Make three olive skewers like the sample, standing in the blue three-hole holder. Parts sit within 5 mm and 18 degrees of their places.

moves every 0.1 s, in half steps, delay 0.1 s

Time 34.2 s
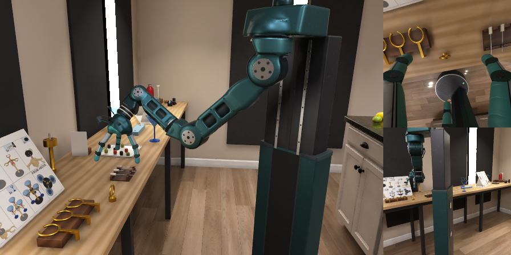C514 R429597526486599501572510568148t500416653i573542653m427542653e502572510

hold
R505500491502498500500t500506500i495497500m505497500
R511500475504494503500t500512500i490494500m510494500
R523502449503488505500t500511500i490494500m510494500
R533506422505480505500t500509500i491495500m509495500
R544508399508474503500t500506500i491495500m509495500
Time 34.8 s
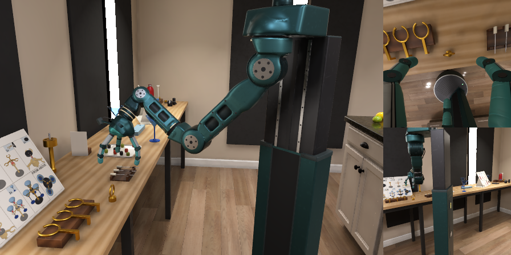C514 R432598518483599502568510573128t500427653i563536653m437536653e504575507

R550508386508470503500t500505500i491495500m509495500
R553510380507470505500t500505500i491495500m509495500
R553512378509470505500t500507500i491495500m509495500
R555512378511468506500t500508500i490495500m509495500
R555512378511468506500t500508500i490494500m510494500
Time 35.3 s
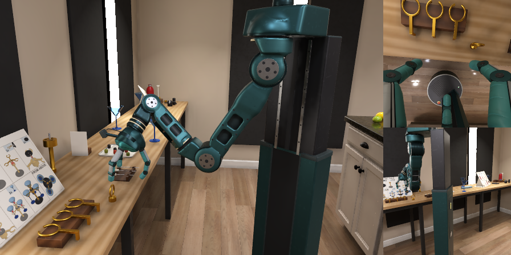C514 R445600488478597506545505589102t500437653i550529653m450529653e515586492

R555514378511470506500t500508500i490494500m510494500
R553516380509470505500t500508500i490494500m510494500
R553516380509470505500t500508500i490494500m510494500
R553516380509470505500t500508500i489494500m511494500
R553518380509468505500t500511500i489494500m511494500
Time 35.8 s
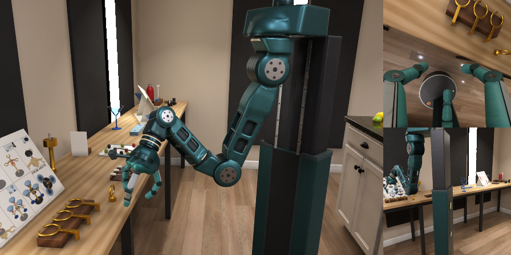C514 R459604456470595509519497598071t500450653i535520653m465520653e527592478

R553520380509468505500t500512500i489493500m511493500
R552520386509470505500t500513500i489493500m511493500
R549518396508472503500t500513499i488493499m512493499
R538514416506478503500t500513499i489494499m511494499
R524510443505486505500t500513500i495497500m505497500
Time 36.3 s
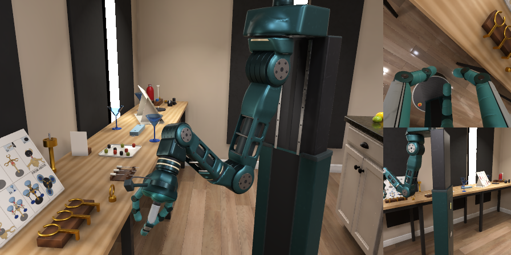C514 R472609426464593509493488599034t500468653i519511653m481511653e535593469

R512506469t500512500i496498500m504498500
R506502489500496500500t500511500
Rt500507497i488493495m512493495
Rt500502500i499499500m501499500
Rt500504499i495497498m505497498
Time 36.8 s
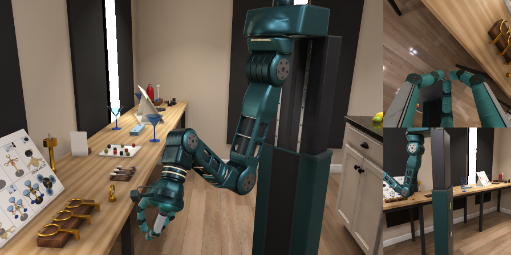C514 R474610421462592509488486598008t500485651i509505651m491505651e536593466

Rt500511496i489494493m511494493
Rt500499500i502501500m499501500
Rt500497502i506503503m494503503
hold
B499500502
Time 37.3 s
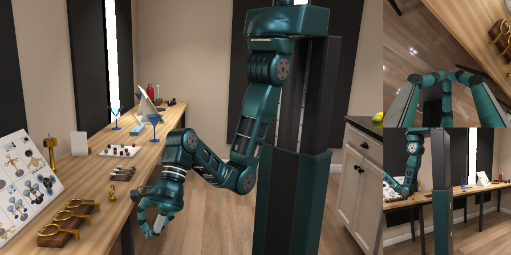C514 R474610421462592509488486598009t500486652i510506651m490506651e536593466

B497500506
B494500512
B490500519
B486500526
R502498500 B483500532
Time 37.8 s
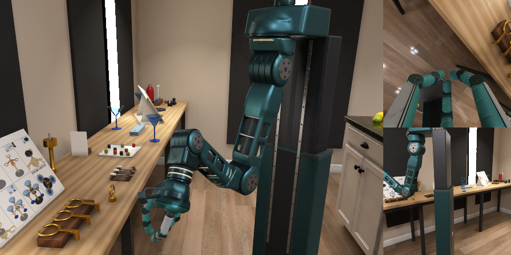C514 R479610419462592507484486598013t500485653i512507653m487507653e538593467

B480499537
B477499543
R502500500 B474499548
B472499553
R502498500 B469498558
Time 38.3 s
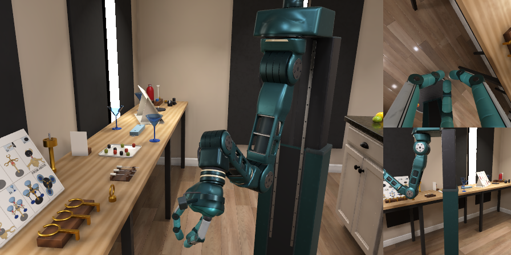C514 R500610414461592501469486594013t500485653i512507653m487507653e551593470

B466498563
B464498566
B462497570
B460497575
R502500500 B458497577
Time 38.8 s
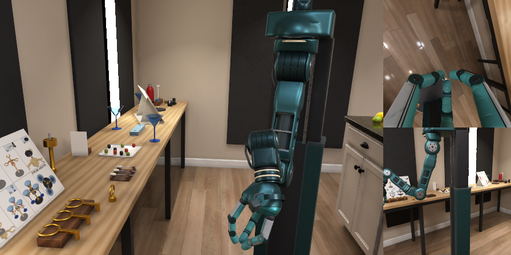C514 R535610412462592492447486584013t500485653i512507653m487507653e569593479

B457497579
R500500502 B456496582
B455496584
B454496584
B453496586
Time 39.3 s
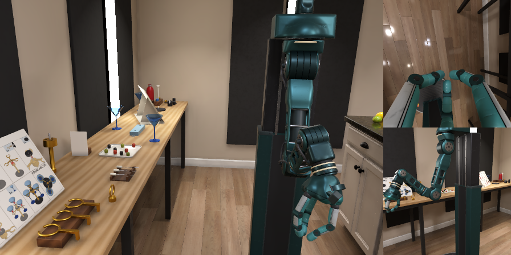C514 R581610425467592480423486562013t500485653i512507653m487507653e593593500

B453496587
B453496587
B453496587
B453495587
B454495586
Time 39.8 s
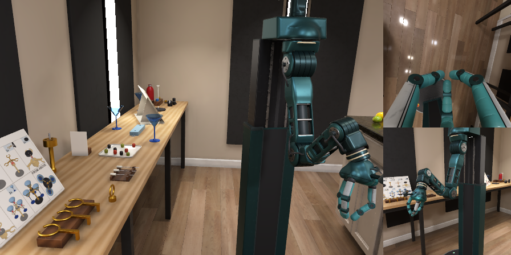C514 R616610447474592471408486537013t500485653i512507653m487507653e605593521

B455496581
B456496578
B457496578
B459496576
B461496570
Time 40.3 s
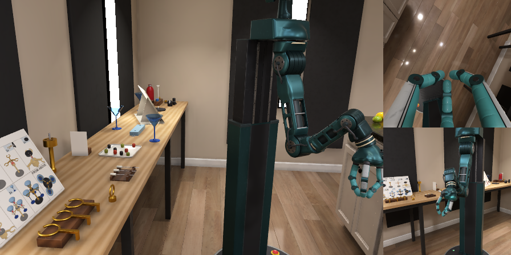C514 R644610481484592465401486508013t500485653i512507653m487507653e611593548

B463497567
B466497562
B468497558
B470497554
B473498547
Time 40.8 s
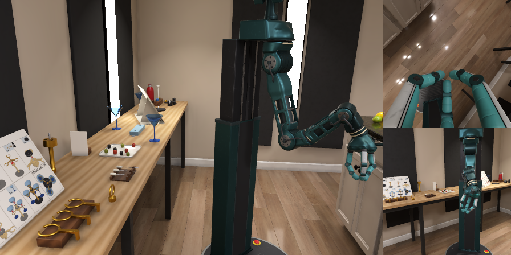C514 R658610513493592462402486483013t500485653i512507653m487507653e610593570

R498500498 B476498540
B479498535
B482498530
B485499524
B488499519
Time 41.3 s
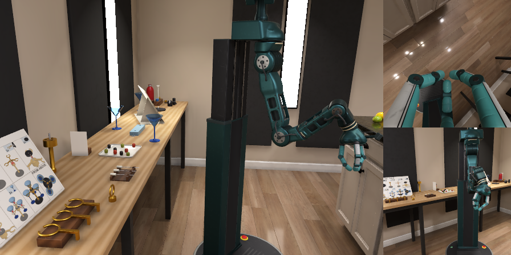C514 R662610535499592461406486468013t500485653i512507653m487507653e605593586

B491499514
R500500498 B495499510
hold
B498499499
B495499493
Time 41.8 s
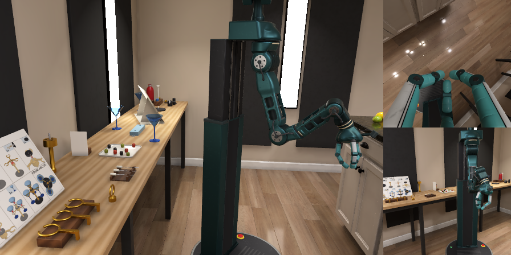C514 R662610539500592461407486466013t500485653i512507653m487507653e604593588

B491499484
B487499474
R496498501 B483499465
R496500499 B480500456
R498500498500502500500 B476500447
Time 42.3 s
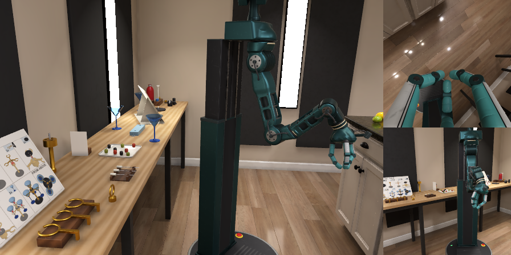C514 R653610537498592461405486471013t500485653i512507653m487507653e598593590

B473501439
B470502431
B467502423
B464503421
R498500502 B461504416
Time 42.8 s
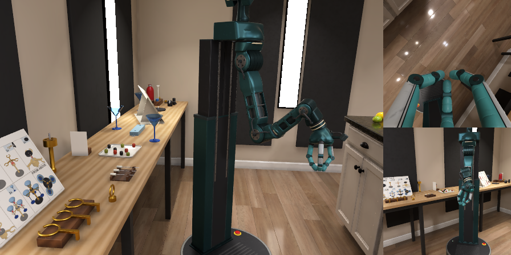C514 R624610531490592462401486491013t500485653i512507653m487507653e582593593

B459504412
B457505411
B455505410
B454506409
B453506408
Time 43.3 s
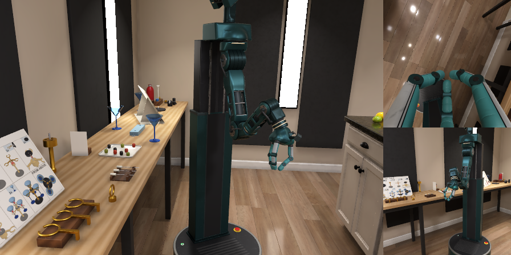C514 R580610533480592467403486520013t500485653i512507653m487507653e559593605

R500498500 B453506409
B452506412
B452506412
B452506414
B453506417
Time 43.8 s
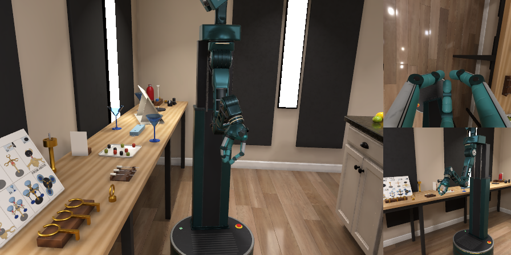C514 R530610554469592477417486554013t500485653i512507653m487507653e535593630

B454505420
B456505423
B457505425
B459505427
R502500500 B462504433
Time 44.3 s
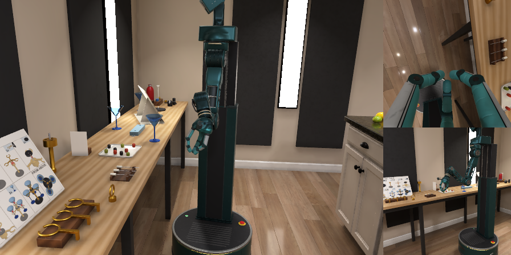C514 R497610584464592487436486576013t500485653i512507653m487507653e524593656

B464504437
B467504442
B469503448
B472503456
R502500498 B476503463
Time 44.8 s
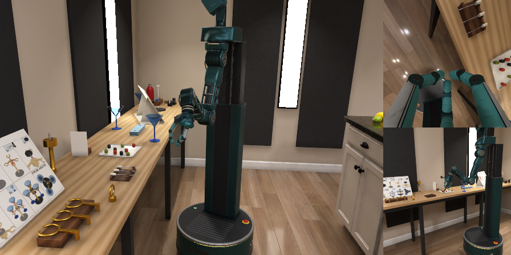C514 R480610610462592495454486588013t500485653i512507653m487507653e521593673

B480502469
B483502475
R501502496 B486502480
B490502486
B494502492
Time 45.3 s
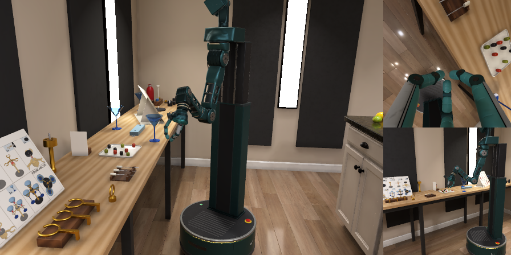C514 R474610627461592499465486592013t500485653i512507653m487507653e522593686

B498502495
B503502491
B509501479
B517501461
B524500443
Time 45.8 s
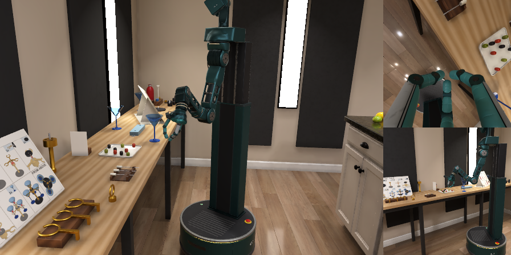C514 R471610627461592500467486593013t500485653i512507653m487507653e521593686

R494502499 B530499428
B534498415
B537497409
B538496407
B538496409
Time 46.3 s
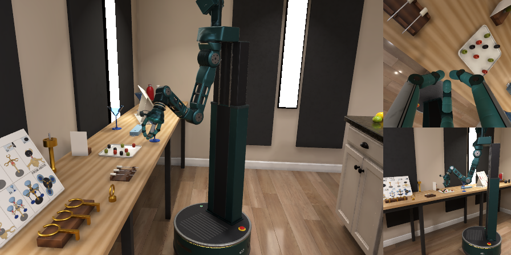C514 R440610635462592509489486598013t500485653i512507653m487507653e504593681

R500500502 B537496415
B535496423
B530497434
B523497448
R504498501 B516497463
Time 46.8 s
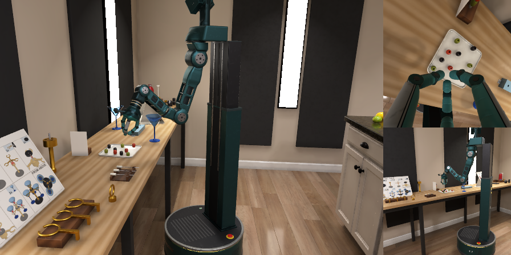C514 R409610652466592518513486598013t500485653i512507653m487507653e482593681

B508498481
R504498499
R505498497
hold
hold
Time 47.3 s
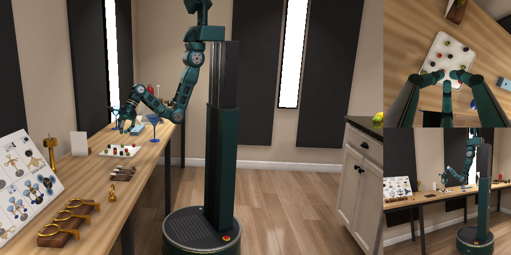C514 R405610657467592520519486597013t500485653i512507653m487507653e477593682

hold
hold
hold
B500500500
R500492500e500494500
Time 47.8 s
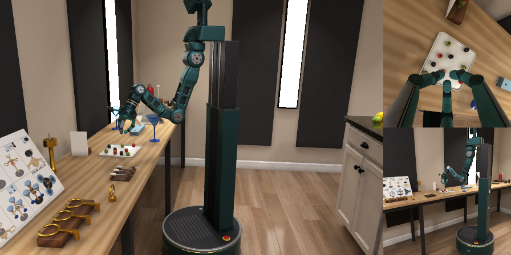C514 R405610656467592520518486597013t500485653i512507653m487507653e477593681

R500478500e500478500
R500462500e500462500
R500454500e500456500
R500454500e498456500
R500460500e502458500
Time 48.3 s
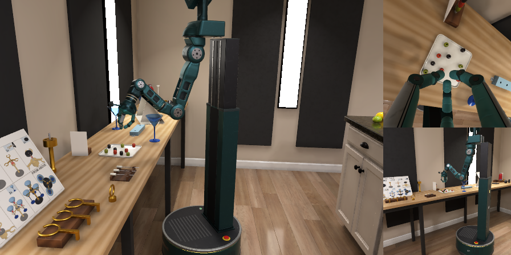C514 R405602656467592520518486597013t500485653i512507653m487507653e477586681

R500476500e504470501
hold
hold
hold
hold
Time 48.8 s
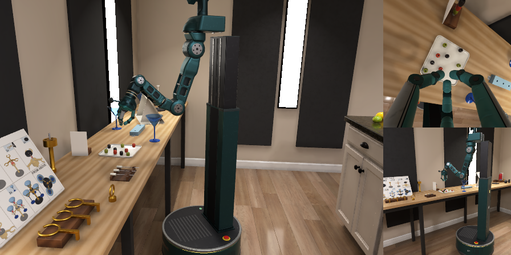C514 R405598656467592520518486597013t500485653i512507653m487507653e477580682

hold
R504506486502496502500
R508514469503492505500
R516528444503484506500
R525538421505476509500
R532548403505472509500
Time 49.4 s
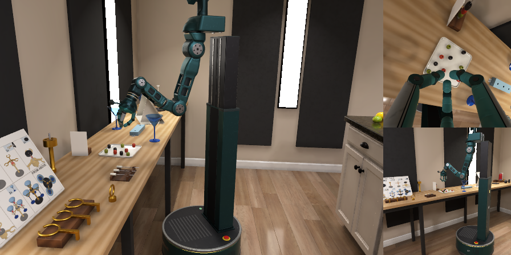C514 R406600650463591519513484598013t500485653i512507653m487507653e480581680

R531554393505468511500
R531560391507468511500
R533564390506468513500
R531566391506468513500
R533566395506468513500
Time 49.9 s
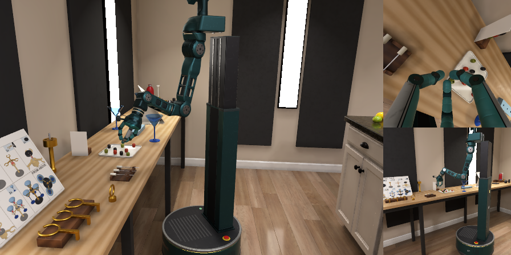C514 R414615622450585513488478597013t500485653i512507653m487507653e486582676

R529560405505472511500
R528552417505476509500
R519540438503482506500
R510528459501488506500
R503514480499494504500
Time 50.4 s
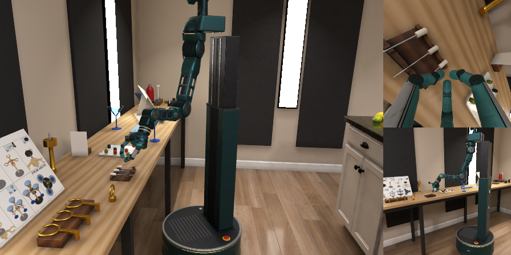C514 R421630599440580506469470590013t500485653i512507653m487507653e486579667

hold
hold
hold
hold
hold
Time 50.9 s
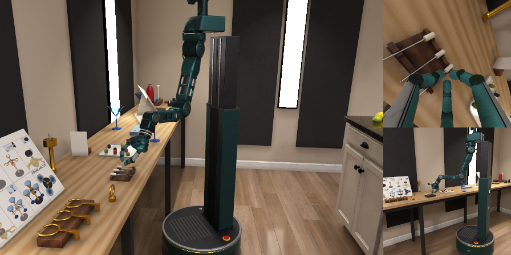C514 R421631597438579504467469589013t500485653i512507653m487507653e486579666

R502510500
R504522501502502498500
R504528501
R502528498500502500500
R500524500
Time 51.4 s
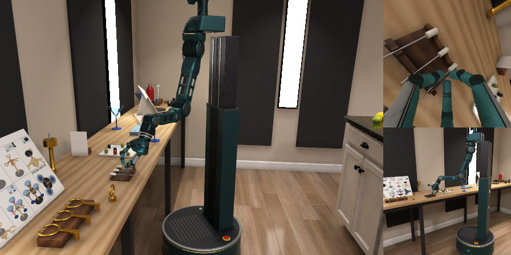C514 R421636597439579506468469589013t500485653i512507653m487507653e486579665

R500518500
hold
hold
hold
Rt500505500m505497500
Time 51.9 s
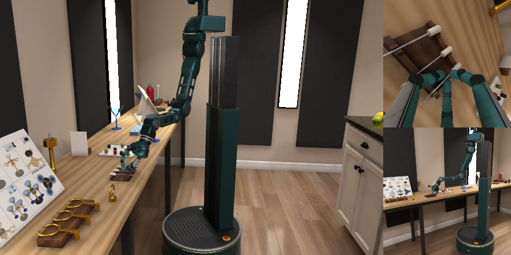C514 R421638597438579505468469590014t500485653i514508653m487507653e486579665

hold
Rt500505500m505497500
Rt500505500m505497500
Rt500501499i497499499m502499499
Rt500504497i493496496m505497496
R500500500t500504497m505497496
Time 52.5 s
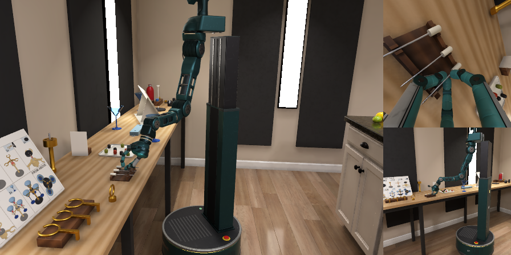C514 R422639596438579505468469590006t500490653i514508653m493504653e486579665

R504496501
R504488501i494497498
R500482500t500503499i497499500m504498498
R494478499i499499500
R490476501
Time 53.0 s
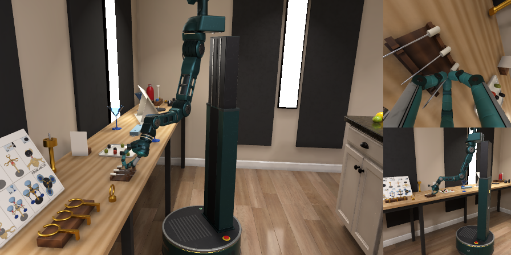C514 R422636597439579506468469590002t500491652i510506651m493504652e486579665

R488478500
R488482500t500503499
R490486501i498499500m502498499
Ri498499499m502498499
Rm502498499
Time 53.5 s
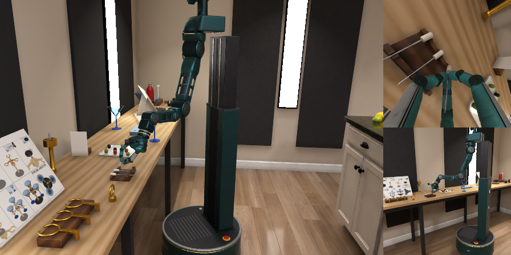C514 R419631597439579505468469590000t500493652i510506652m495503651e485579665

Ri497498499m502498499
Rm502498499
R500494500501500496500m501498499
R500482500499500490500m501498499
R498466502496502483500m501498499
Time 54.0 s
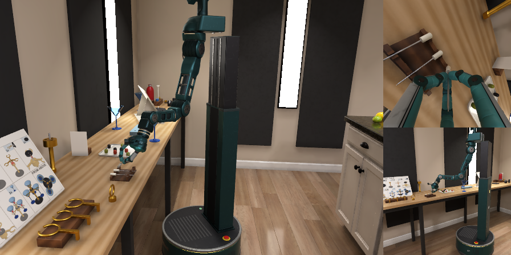C514 R419631597440579506468469590000t500493652i510506652m496503651e484578665

R495454509493506481500m501498499
R490454529491512481500m501498499
R482468558490518483500m501498499
R476482588492524487500m501498499
R469490611491532489500m501498499
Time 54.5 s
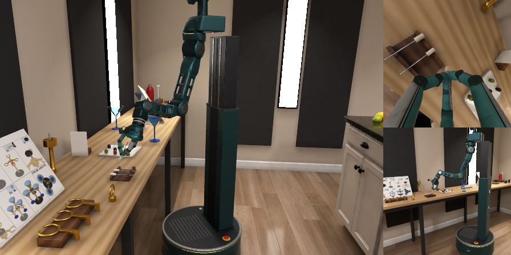C514 R417621603453588504471481594000t500493652i510506652m496503651e481578667

R467492623489536492500m501498499
R469492625488540496500i497498498m501498499
R471494625488542500500t500502499m502497499
R471494625486542500500t500503498i496498497m502497498
R473492625486544502500i496498498m502497499
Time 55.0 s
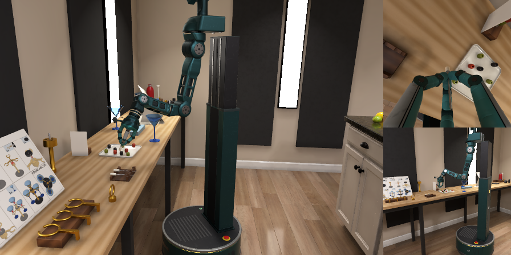C514 R409619637461592508506494600000t500493652i510506652m496503651e488583684

R473492623485546504500m502497498
R475492626487548504500m502497498
R475492626485550504500t500502499m502497498
R473492623485548504500m502497499
R471492623487548506500m502497499
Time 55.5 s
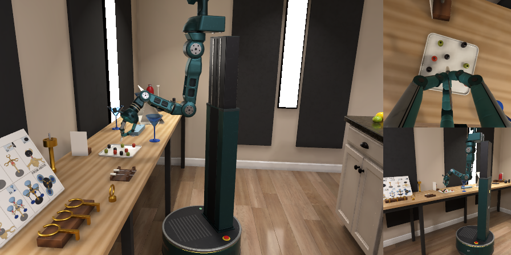C514 R404617667462592510543507590000t500494651i510506652m496502651e495584690

R471492625487548506500m502497499
R471494625487548506500m502497498
R473494625489546509500m502497498
R475492626489546509500m502497498
R479492626489544509500m502497499
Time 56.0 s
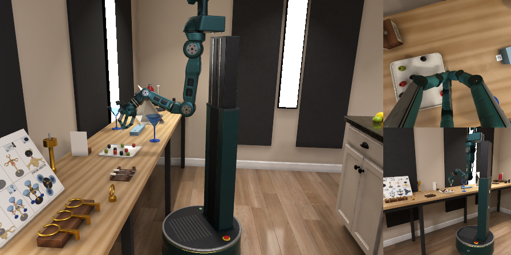C514 R397615701462592514575521562000t500494651i510506652m496502651e494584692

R484492627489542509500m502497499
R491492626491542509500m502497498
R497492627491542509500m502497498
R505492626491540509500m502497498
R513494627491540507500m501498498
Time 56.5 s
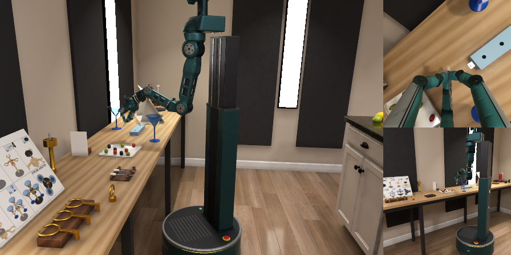C514 R393613734462590519591533527000t500494651i510506652m496502651e488583698

R521494626491540507500m501498498
R527492625491540509500m501497499
R534492622492538511500m502497499
R540494621494538511500i495497497m502497499
R541500615495534509500m502497499
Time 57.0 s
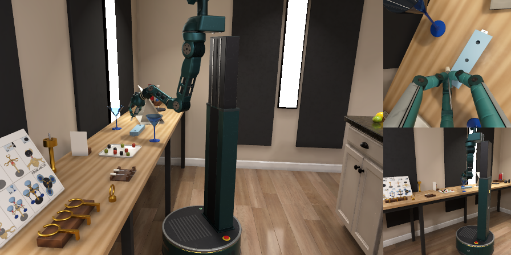C514 R400611768462589524591541490000t500494651i510506652m496503651e484581708

R538508602497530510500m502497499
R528526577497522508500m502497499
R518550545499514504500i496498498m502497498
R507558521500508500500m501497498
R503550506t500501500i497499499m501498499
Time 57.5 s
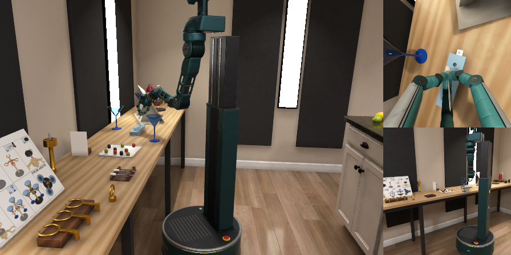C514 R408616791461588529582547468000t500493651i510506652m496502651e484579715

R500530500m500498500
R500514498m501498500
Rm501498499
Rm501498499
Rm501498499
